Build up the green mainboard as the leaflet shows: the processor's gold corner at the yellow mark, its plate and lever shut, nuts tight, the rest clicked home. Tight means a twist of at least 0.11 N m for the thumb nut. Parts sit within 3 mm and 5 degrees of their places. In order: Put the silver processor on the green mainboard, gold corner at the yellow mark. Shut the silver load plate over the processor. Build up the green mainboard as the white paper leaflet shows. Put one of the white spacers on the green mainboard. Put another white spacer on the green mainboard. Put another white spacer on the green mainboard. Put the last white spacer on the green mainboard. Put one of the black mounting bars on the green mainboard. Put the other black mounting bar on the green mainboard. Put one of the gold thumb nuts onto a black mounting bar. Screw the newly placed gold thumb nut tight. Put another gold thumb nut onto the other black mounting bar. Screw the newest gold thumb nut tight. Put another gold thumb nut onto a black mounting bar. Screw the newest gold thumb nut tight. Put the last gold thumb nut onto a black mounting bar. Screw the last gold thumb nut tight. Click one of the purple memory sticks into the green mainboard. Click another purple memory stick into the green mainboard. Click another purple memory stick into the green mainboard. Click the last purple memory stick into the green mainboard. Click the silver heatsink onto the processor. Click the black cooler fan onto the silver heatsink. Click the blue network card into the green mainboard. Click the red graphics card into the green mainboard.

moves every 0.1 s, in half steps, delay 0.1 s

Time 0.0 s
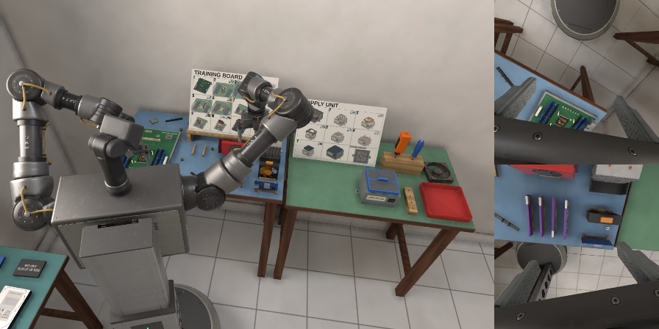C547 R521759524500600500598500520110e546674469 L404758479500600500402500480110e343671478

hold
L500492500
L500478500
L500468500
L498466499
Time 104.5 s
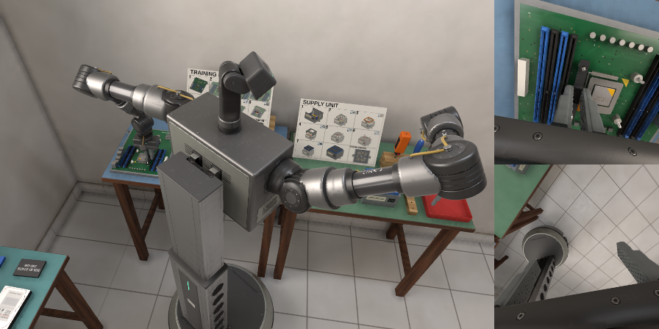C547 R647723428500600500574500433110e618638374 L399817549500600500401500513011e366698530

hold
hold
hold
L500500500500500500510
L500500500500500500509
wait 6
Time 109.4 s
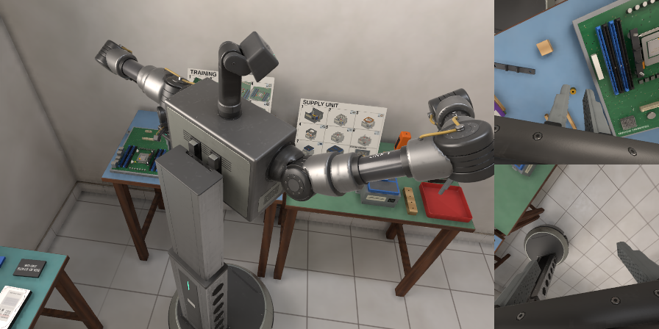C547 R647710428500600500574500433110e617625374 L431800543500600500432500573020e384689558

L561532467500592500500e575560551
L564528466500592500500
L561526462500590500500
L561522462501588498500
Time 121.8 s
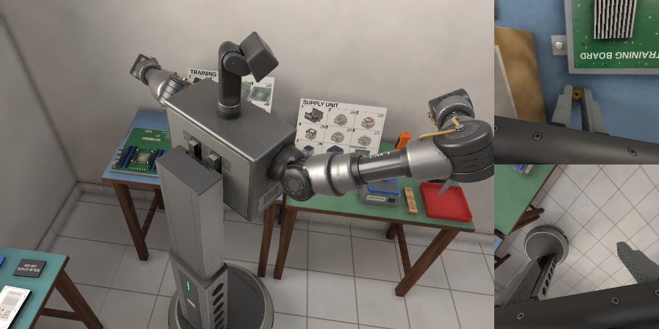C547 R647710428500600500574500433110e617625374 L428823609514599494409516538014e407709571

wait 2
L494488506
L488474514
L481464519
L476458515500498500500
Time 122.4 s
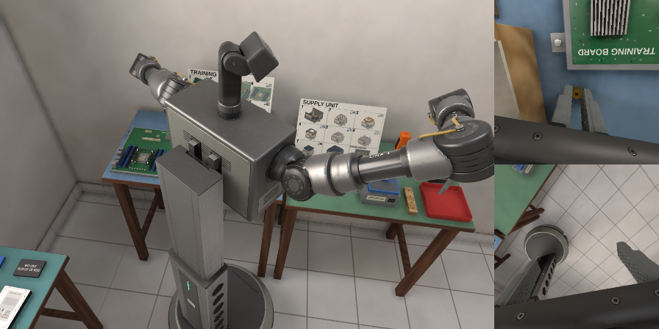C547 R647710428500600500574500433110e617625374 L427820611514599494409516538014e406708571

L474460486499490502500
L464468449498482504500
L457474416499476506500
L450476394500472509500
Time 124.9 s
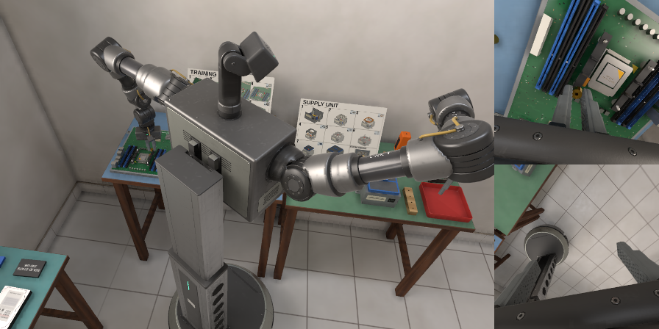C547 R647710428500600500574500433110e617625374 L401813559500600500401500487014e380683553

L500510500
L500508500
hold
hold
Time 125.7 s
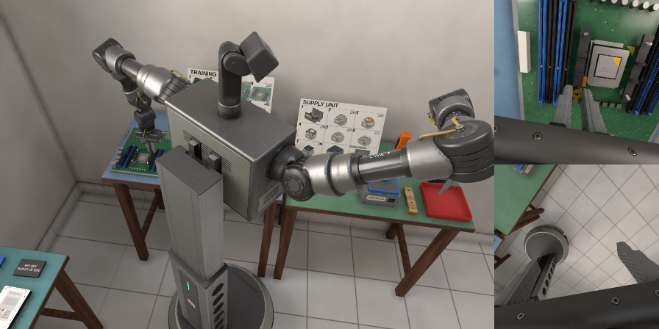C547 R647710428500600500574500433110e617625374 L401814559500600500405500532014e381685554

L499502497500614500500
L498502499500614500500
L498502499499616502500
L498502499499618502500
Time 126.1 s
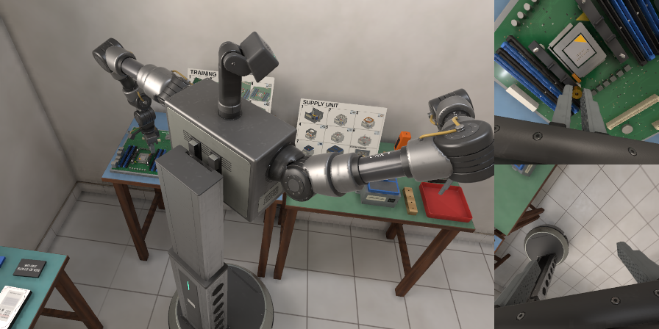C547 R647710428500600500574500433110e617625374 L401815559501600500462500593014e381685555

L498502499500618500500
L498502499500616500500
L500502500500614500500
L499502502500614500500
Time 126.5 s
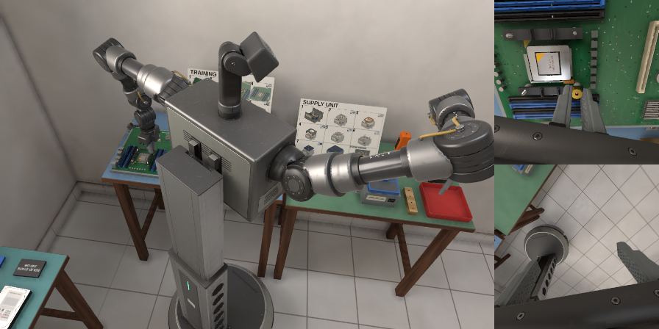C547 R647710428500600500574500433110e617625374 L401815559500600500547500588014e381685555

L499502502500616500500
L499502502500616500500
L499502502500616500500
L499502502500614500500
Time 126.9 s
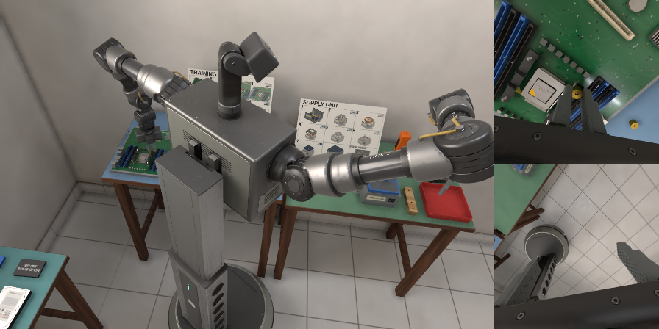C547 R647710428500600500574500433110e617625374 L401815559500600500598500521014e381685555

L499502502500614500500
L499502502500614500500
L502502501500614500500
L502502501498614499500
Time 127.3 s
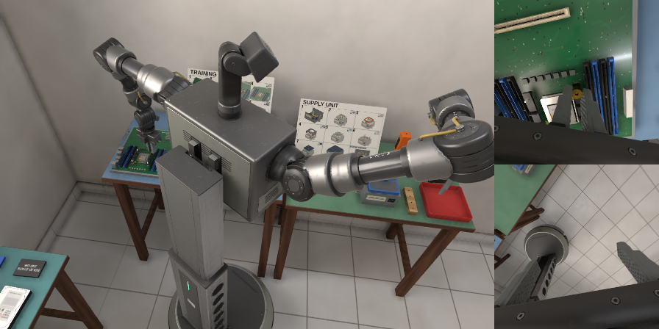C547 R647710428500600500574500433110e617625374 L400815559500600500579500439014e382685555

L502502501498614499500
L502502501501616498500
L502502501501614498500
L502502501498606499510
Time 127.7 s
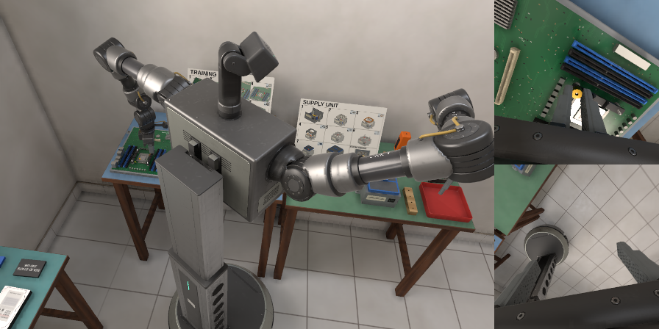C547 R647710428500600500574500433110e617625374 L400815559500600500504500400014e382685555

L503502499498566499507
L503502499500522500500
hold
L500500500500492500500
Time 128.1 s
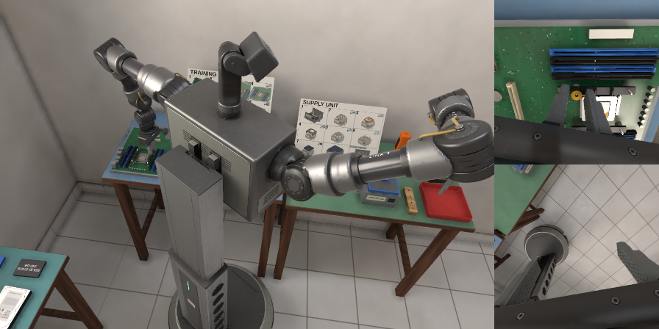C547 R647710428500600500574500433110e617625374 L401815559500600500465500406021e382685556

Re500500500 L500498500500450500500e494502494
L500498500500406500500
L500500500500386500500
L496502498500382500500
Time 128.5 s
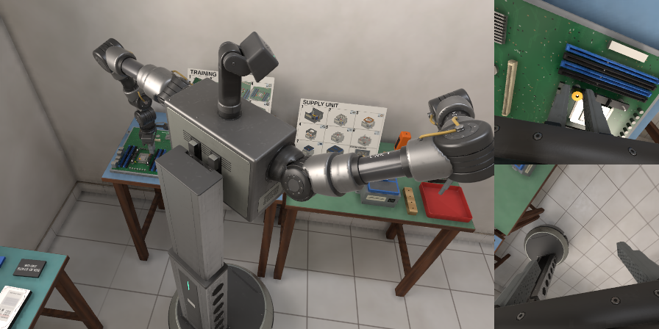C547 R647710428500600500574500433110e617625374 L401815559500600500511500401021e381685555

L500500500500382500500
L500500500500382500500
L500500500502382501500
L500500500502382501500
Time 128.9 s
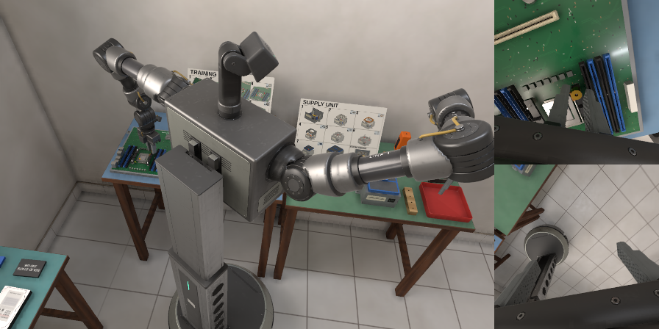C547 R647710428500600500574500433110e617625374 L400815559500600500585500447021e381685555

L500500500500384500500
L500500500500382500500
L500500500500382500500
L500500500500384500500
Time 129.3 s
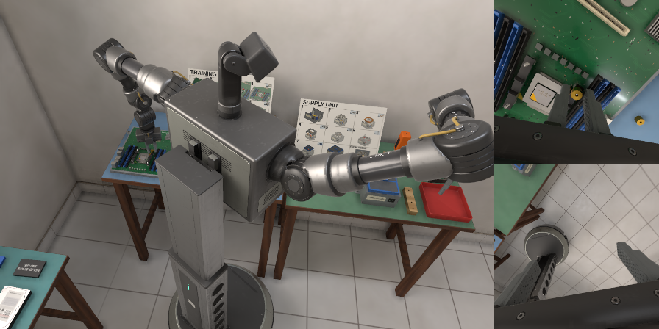C547 R647710428500600500574500433110e617625374 L400815559500600500594500533021e381685555

L500500500500384500500
L500500500500384500500
L500498500500382500500
L500498500500382500500
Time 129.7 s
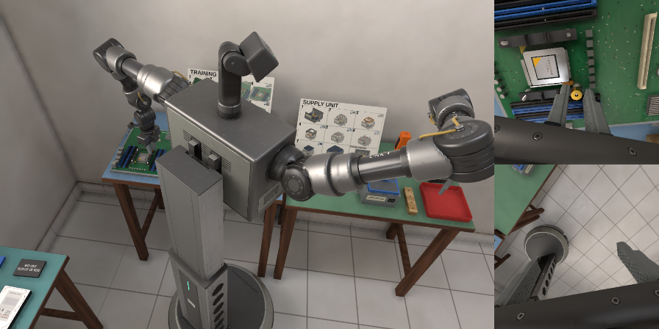C547 R647710428500600500574500433110e617625374 L400815559500600500535500594021e381685555

L500500500500382500500
L500500500500382500500
L500500500500384500500
L500500500500382500500
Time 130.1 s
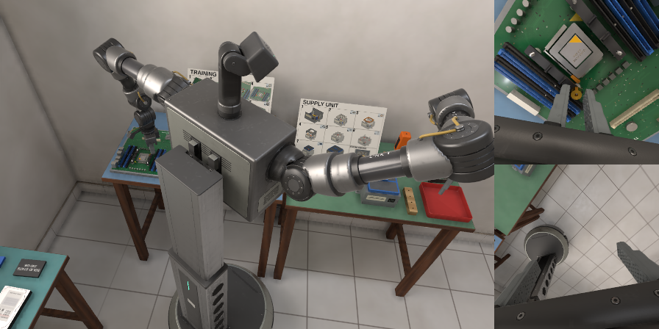C547 R647710428500600500574500433110e617625374 L400815559500600500450500586021e381685555

L501500498500382500500
L501500498500382500500
L500500500500380500500
L500500500500390500488
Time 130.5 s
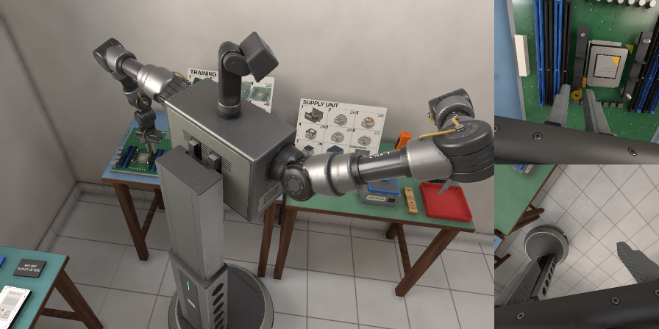C547 R647710428500600500574500433110e617625374 L401815559500600500401500514021e382685555

L500500500500434500500
L500500500500476500500
hold
L500500500500508500500
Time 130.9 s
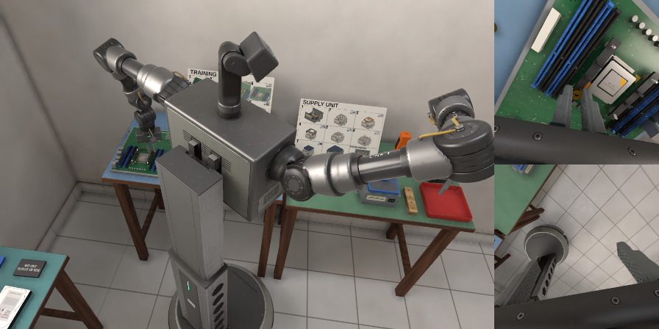C547 R647710428500600500574500433110e617625374 L400815559500600500404500473013e382685555

Re500500500 L500500500500550500500e494502494
L500500500500594500500
L500500500500614500500
L500500500498618499500
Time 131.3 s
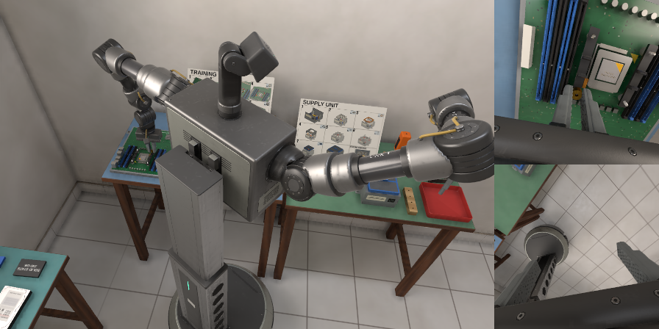C547 R647710428500600500574500433110e617625374 L400815559500600500402500520013e381685554

L500500500498618499500
L500500500500616500500
L500500500500618500500
L500500500500616500500
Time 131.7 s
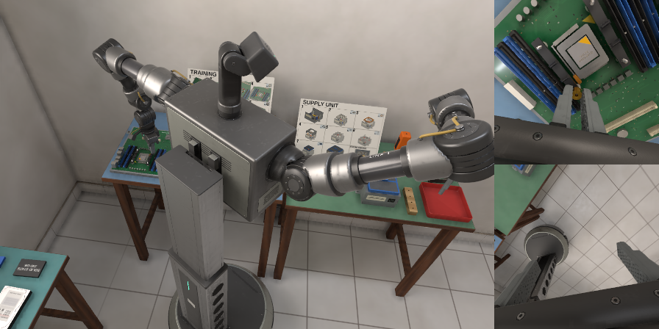C547 R647710428500600500574500433110e617625374 L400815559500600500455500589013e381685555

L500500500500616500500
L500500500500618500500
L500500500500618500500
L500500500500618500500
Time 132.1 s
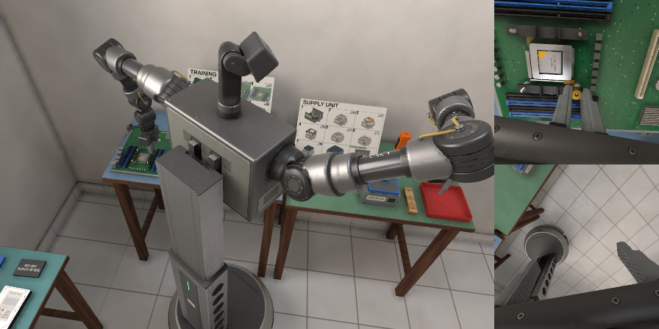C547 R647710428500600500574500433110e617625374 L400815559500600500540500592013e381685555

L500500500498618499500
L500500500498618499500
L500500500500618500500
L500500500501616498500
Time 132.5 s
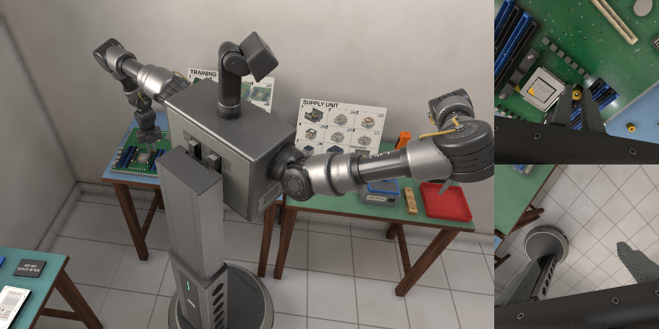C547 R647710428500600500574500433110e617625374 L400815559500600500597500526013e382685555

L500500500501616498500
L500500500500616500500
L500500500500618500500
L500500500500616500500
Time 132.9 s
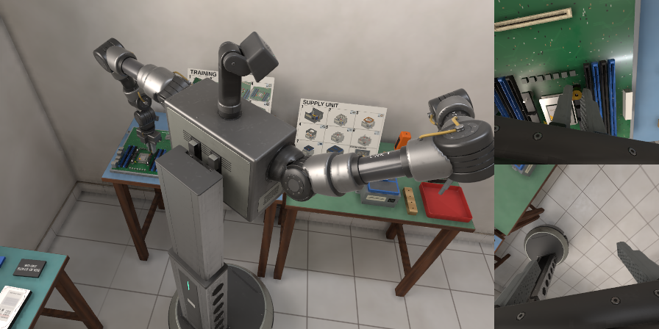C547 R647710428500600500574500433110e617625374 L400815559500600500581500441013e382685555

L500500500500618500500
L500500500500618500500
L500500500498616499500
L500500500498610499510
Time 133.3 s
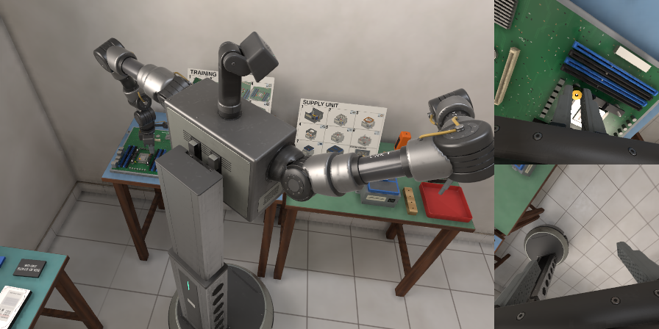C547 R647710428500600500574500433110e617625374 L400815559500600500506500400013e382685555

L500500500500570500508
L500500500500524500500
hold
hold
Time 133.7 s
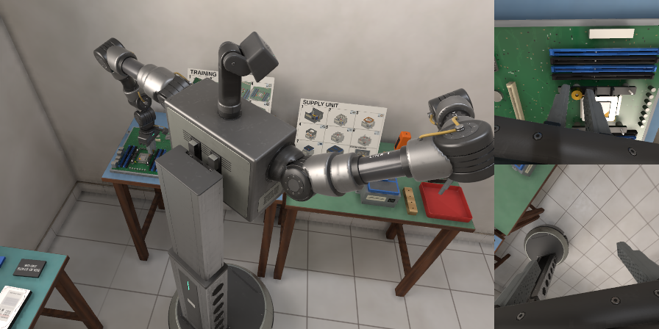C547 R647710428500600500574500433110e617625374 L401815559500600500464500407021e382685555

hold
L500500500500450500500
L500500500500400500500
L500500500500382500500
L500500500501384503500
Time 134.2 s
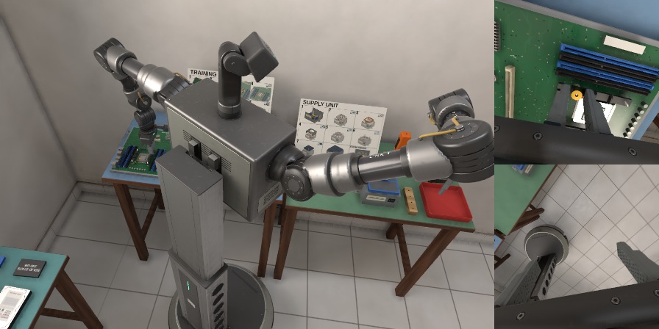C547 R647710428500600500574500433110e617625374 L401815559500600500501500400021e382685556

L500498500501382503500
L500498500500382500500
L500500500501382498500
L500500500500382500500
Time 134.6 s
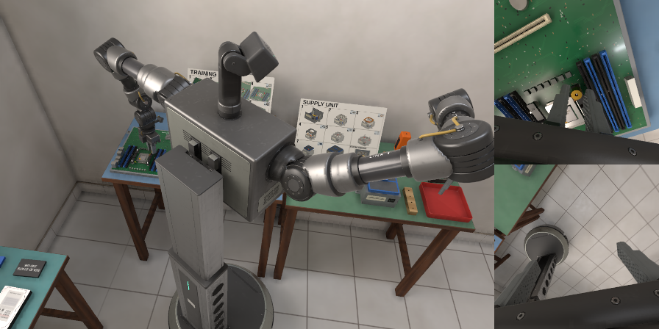C547 R647710428500600500574500433110e617625374 L400815559500600500585500447021e382685556

L500500500500384500500
L500500500502382501500
L500500500500382500500
L500500500500382500500
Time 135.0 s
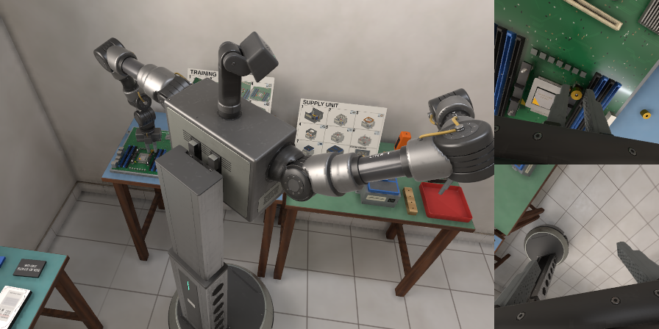C547 R647710428500600500574500433110e617625374 L400815559500600500598500521021e382685556

L500500500499382502500
L501500498499382502500
L500500500500384500500
L500500500500382500500
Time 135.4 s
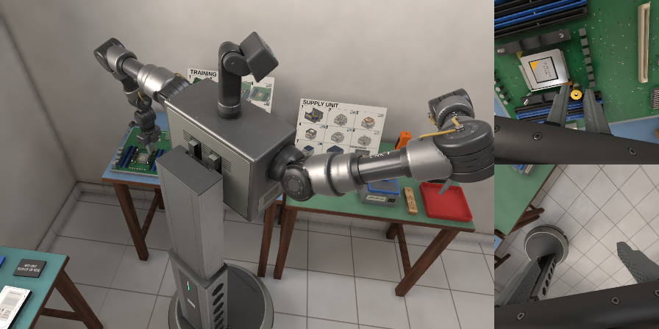C547 R647710428500600500574500433110e617625374 L401815559500600500545500589021e382685556

L498500499500382500500
L498500499500384500500
L500500500500384500500
L500498500500384500500
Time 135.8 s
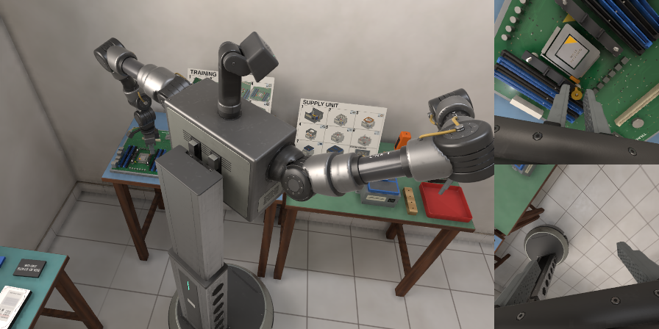C547 R647710428500600500574500433110e617625374 L400815559500600500459500591021e382685556

L500500500500382500500
L500500500500382500500
L502500501500384500500
L500500500500390500488
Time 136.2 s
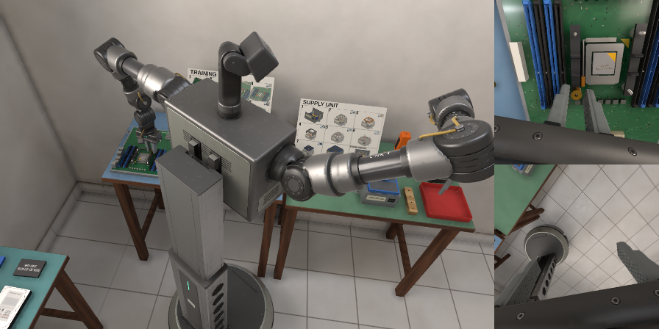C547 R647710428500600500574500433110e617625374 L400815559500600500403500526021e382685556

L500500500500432500500
L500500500500476500500
hold
hold
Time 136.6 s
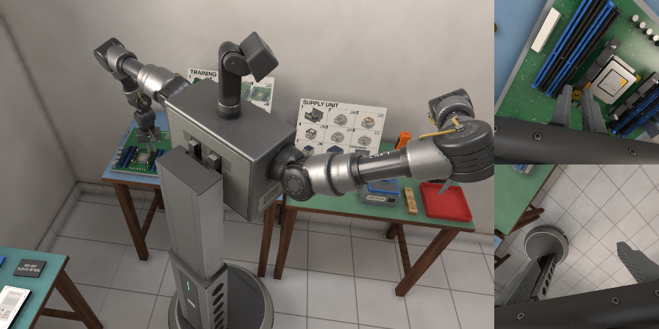C547 R647710428500600500574500433110e617625374 L400815559500600500404500474014e382685556

hold
L500500500500508500495
L500500500500548500500
L500500500500594500500
L500500500500612500500
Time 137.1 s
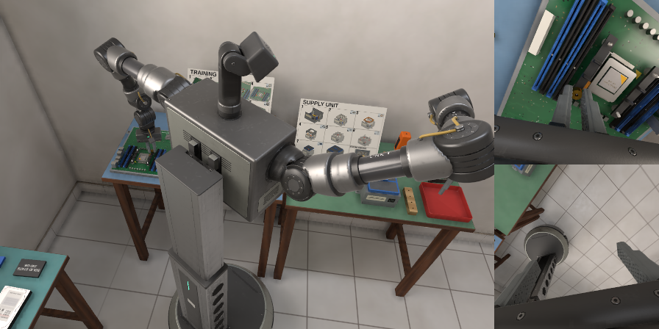C547 R647710428500600500574500433110e617625374 L400815559500600500401500489014e382685556

L500500500500616500500
L500500500500618500500
L500500500500616500500
L500500500500616500500
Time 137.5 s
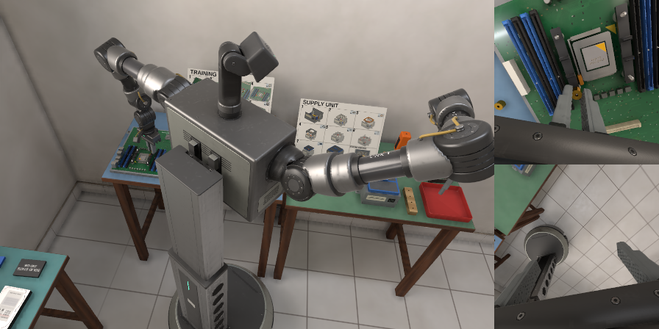C547 R647710428500600500574500433110e617625374 L401815559500600500428500569014e382685556

L500500500500618500500
Re500500500 L500500500500618500500e496502495
L500500500500616500500
L500500500500618500500
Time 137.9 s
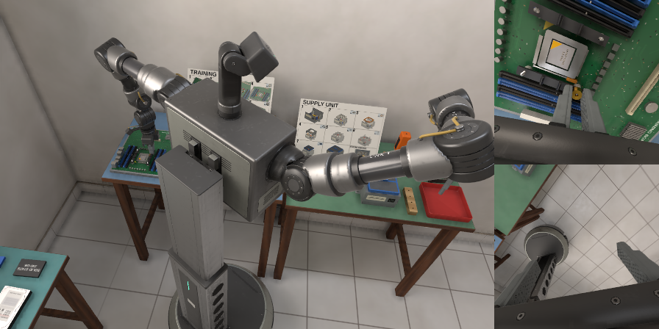C547 R647710428500600500574500433110e617625374 L401815559500600500508500600014e382685556

L500500500500616500500
L500500500500616500500
L500500500500618500500
L500500500500618500500
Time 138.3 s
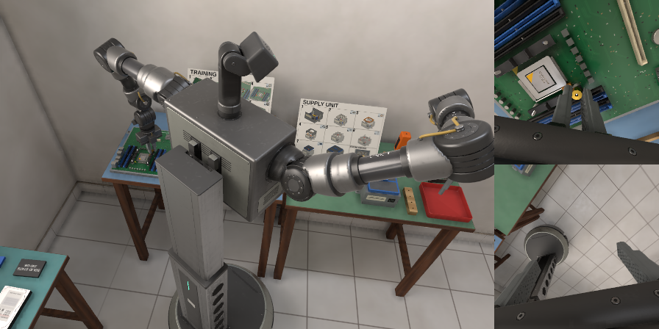C547 R647710428500600500574500433110e617625374 L401815559500600500582500557014e382685555

L500500500500618500500
L500500500500616500500
L500500500500618500500
L500500500500616500500
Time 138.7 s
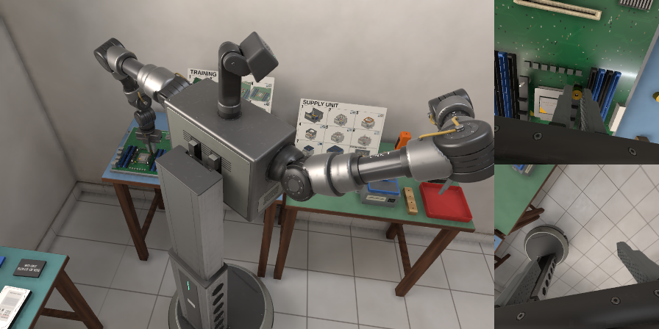C547 R647710428500600500574500433110e617625374 L400815559500600500596500471014e382685556

L500500500500618500500
L500500500498618499500
L500500500498616499500
L500500500500618500500
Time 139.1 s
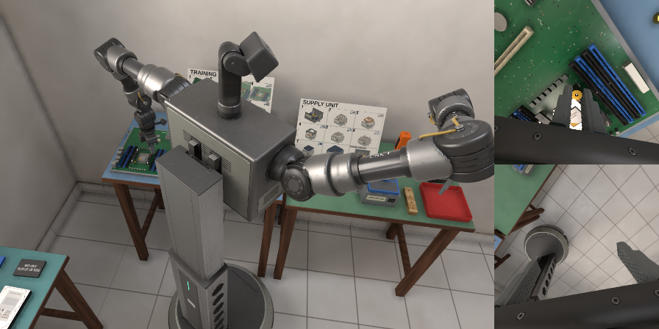C547 R647710428500600500574500433110e617625374 L400815559500600500538500408014e382685556

L500500500500608500510
L500500500500568500507
hold
hold
